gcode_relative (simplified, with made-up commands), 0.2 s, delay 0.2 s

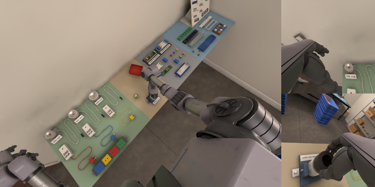R 345 -374 114, 0 0 -100, -77 64 0, 49, tips 15 14 124, 23 79 126, 5 78 125, -12 42 56, -28 41 51. L 589 419 362, 19 -3 -98, -88 -46 -15, 96, tips 15 12 123, 26 -105 124, 5 -106 125, -16 -106 122, -40 -102 103. Base. Camera 198 -41 998, 24 -27 -93, -74 -67 0

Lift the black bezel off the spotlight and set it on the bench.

T1 G91 G1 X-0.1 Y0.0 Z9.8 A0.0 B0.0 C-3.4 S34.6
T1 M100 (thumb) 0.0 -1.1 0.0
T1 M100 (index) 0.0 1.1 1.0
T1 M100 (middle) 0.0 1.0 0.0
